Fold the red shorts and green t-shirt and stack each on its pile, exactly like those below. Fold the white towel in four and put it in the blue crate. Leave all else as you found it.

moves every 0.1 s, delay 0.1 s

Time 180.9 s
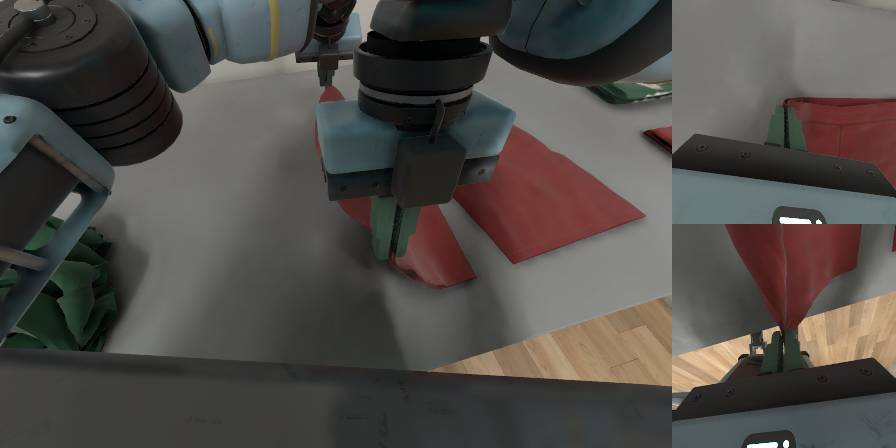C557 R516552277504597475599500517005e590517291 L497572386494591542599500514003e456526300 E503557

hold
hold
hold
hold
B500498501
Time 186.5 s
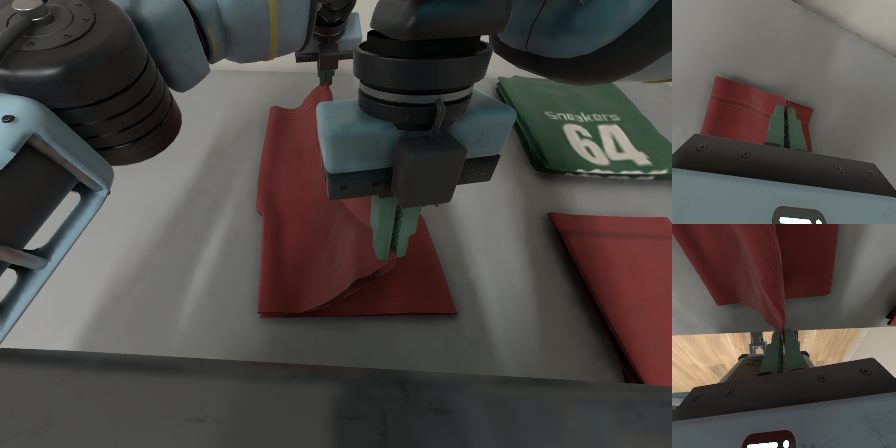C557 R516553277504597475599501517005e590517291 L497572386494591542599500514003e456526300 E503557

R513508500500501509500 L507503500501501503500
R514509500500501510500 L508503500502501504500
R514511500500501511500 L507504500503501505500
R514512500501501512500 L507505500503501505500
R515514500501501513500 L507506500502502504500
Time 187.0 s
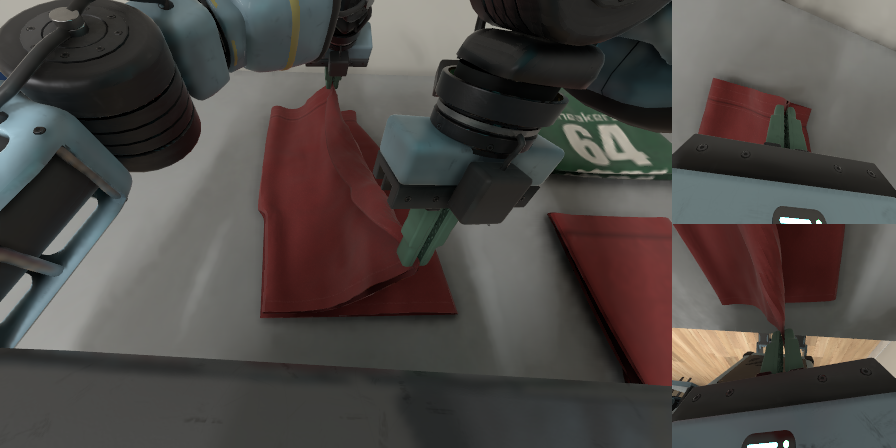C557 R524558277482595476597522515005e608527285 L501574386488588546599508512003e462527299 E503557

R515515500500502514500 L507507500502502505500
R514516500500502514500 L506508500503501505500
R514518500500502514500 L506508500503501504500
R514519500501502513500 L505508501502502504500
R513520500501502512500 L505509501502502504500
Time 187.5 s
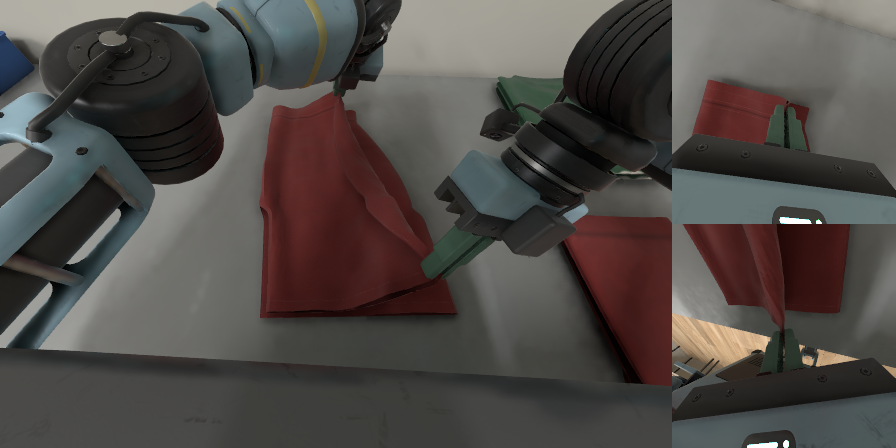C557 R532568277457587477588546511005e628541270 L504578386482585550598515509003e467530298 E503557

R512521500501502511500 L506510500503502503500
R512522500501502510500 L504511500503501503500
R510522500501502510500 L503511500502501503500
R509523500501502509500 L504511500502501503500
R508522500501502508500 L503511500502501503500
